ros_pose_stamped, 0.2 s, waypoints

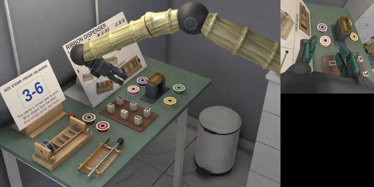R 809 -591 125, -61 -39 -69, -55 84 1, 63. Camera 754 986 1153, -2 -81 -58, -100 3 0
pose: {position: {x: 0.8085, y: -0.5910, z: 0.1252}, orientation: {x: 0.263, y: -0.882, z: 0.109, w: 0.376}}
gripper: {position: 0.0630}

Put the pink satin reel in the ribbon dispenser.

pose: {position: {x: 0.7992, y: -0.6059, z: 0.1173}, orientation: {x: 0.247, y: -0.866, z: 0.118, w: 0.418}}
